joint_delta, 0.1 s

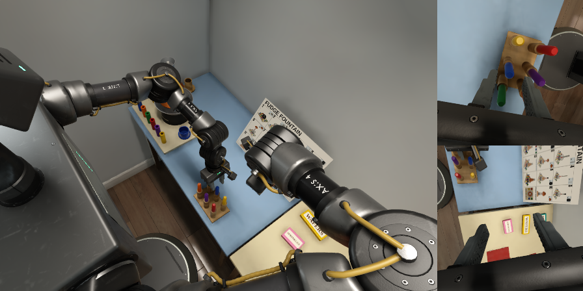R joints 123 29 -119 125 -57 -3 87, 505 -168 1226, 33 13 -94, 93 11 34, 68. L joints 76 4 -113 83 -55 -8 -103, 478 3 921, 0 -17 -98, -100 1 0, 38. Torso joints 922. Base. Camera 182 -312 1867, 37 41 -83, 78 -63 4

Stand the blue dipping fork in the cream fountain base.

R500500500500500500500500 L493496496487506500492500 B500500500
